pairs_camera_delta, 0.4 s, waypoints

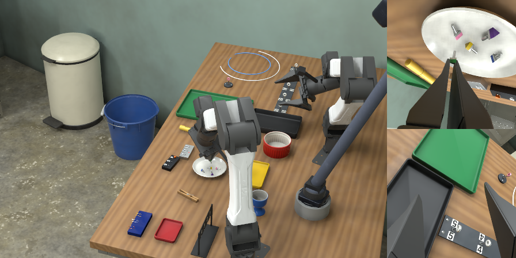R 289 -121 2151, -85 26 46, -14 -95 28, 75. L 52 91 2011, -8 31 95, -87 45 -22, 6. Camera 1268, 1 -81 -58

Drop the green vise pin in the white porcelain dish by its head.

L: position x=+0 y=+0 z=+2 rotation rx=+0.2 ry=+0.4 rz=+0.5 grip=-3
